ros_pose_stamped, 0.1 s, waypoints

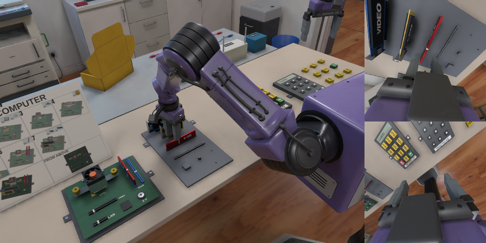R 420 -230 320, 0 0 -100, -39 -92 0, 94. L 497 339 69, 0 0 -100, -95 -31 0, 34. Base. Camera -205 612 718, 72 -32 -62, -46 -88 -8
right_pose: {position: {x: 0.4204, y: -0.2299, z: 0.3195}, orientation: {x: 0.980, y: -0.198, z: 0.001, w: 0.001}}
right_gripper: {position: 0.0940}
left_pose: {position: {x: 0.4973, y: 0.3395, z: 0.0686}, orientation: {x: 0.811, y: -0.585, z: 0.002, w: 0.000}}
left_gripper: {position: 0.0336}
base: {forward: 0.0000, left: 0.0000, turn_left: 0.000}

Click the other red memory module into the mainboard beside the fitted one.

right_pose: {position: {x: 0.4195, y: -0.2302, z: 0.3196}, orientation: {x: 0.980, y: -0.198, z: 0.000, w: 0.001}}
left_pose: {position: {x: 0.5036, y: 0.3091, z: 0.0604}, orientation: {x: 0.748, y: -0.664, z: 0.000, w: -0.001}}
base: {forward: 0.0000, left: 0.0000, turn_left: -0.001}
